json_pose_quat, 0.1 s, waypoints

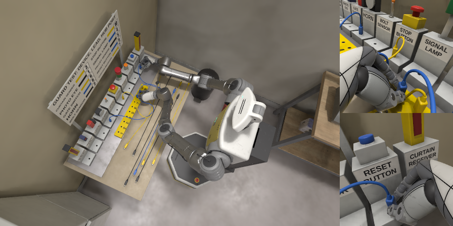R 781 -371 63, 46 53 -71, 77 -64 2, 2, tips 16 37 134, 18 61 135, 7 49 68, -11 47 60. L 687 -163 63, 62 -35 -71, -51 -86 -2, 1, tips 17 -38 134, 17 -63 136, 7 -49 68, -11 -47 60. Base. Camera 341 439 1580, 4 -34 -94, -91 -40 10
{"right": {"position": [0.781, -0.371, 0.063], "rotation": [0.154, -0.835, -0.397, -0.350], "gripper": 0.002, "thumb": [0.016, 0.037, 0.134], "index": [0.018, 0.061, 0.135], "middle": [0.007, 0.049, 0.068], "ring": [-0.011, 0.047, 0.060]}, "left": {"position": [0.687, -0.163, 0.063], "rotation": [0.091, 0.890, -0.249, 0.371], "gripper": 0.001, "thumb": [0.017, -0.038, 0.134], "index": [0.017, -0.063, 0.136], "middle": [0.007, -0.049, 0.068], "ring": [-0.011, -0.047, 0.060]}, "base": [0.000, 0.000, 0.000]}

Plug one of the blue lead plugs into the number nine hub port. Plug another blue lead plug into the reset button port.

{"right": {"position": [0.782, -0.371, 0.065], "rotation": [0.151, -0.836, -0.400, -0.344], "gripper": 0.001, "thumb": [0.021, 0.069, 0.120], "index": [0.023, 0.030, 0.118], "middle": [0.007, 0.048, 0.067], "ring": [-0.011, 0.046, 0.060]}, "left": {"position": [0.689, -0.164, 0.064], "rotation": [0.087, 0.891, -0.253, 0.367], "gripper": 0.000, "thumb": [0.020, -0.070, 0.118], "index": [0.024, -0.029, 0.119]}, "base": [0.000, -0.001, -0.001]}
